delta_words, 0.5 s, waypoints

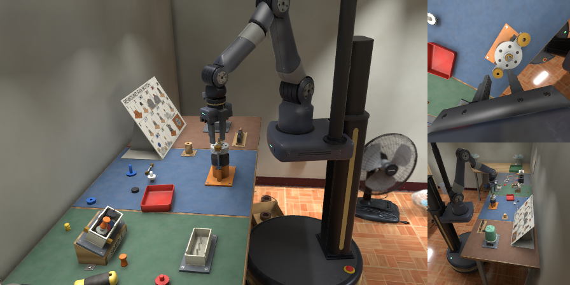R -9 489 1152, 0 100 0, 74 0 68, 37. Base. Camera 668, -2 40 92, 100 5 0

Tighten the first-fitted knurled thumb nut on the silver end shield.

R right 4 up 26 away 30 ccw 38 B500500500
